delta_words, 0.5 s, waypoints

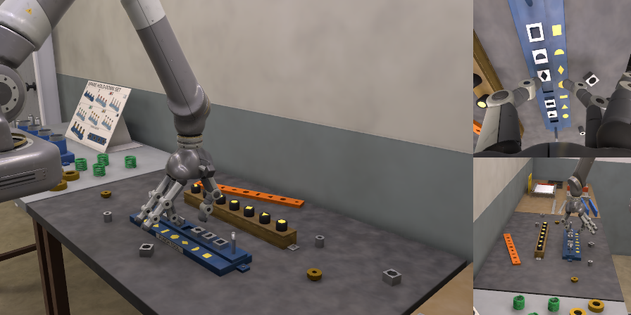R -113 451 1012, -2 100 -3, -86 -3 -51, 39, tips 0 -32 176, 30 125 157, 0 30 178, -30 119 162. Camera 1382, 0 29 96, 100 0 0

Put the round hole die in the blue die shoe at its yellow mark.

R left 89 down 10 near 37 tipaway 1 cw 34 tipleft 2 open 2t500499500i500501499m500501500r500506495
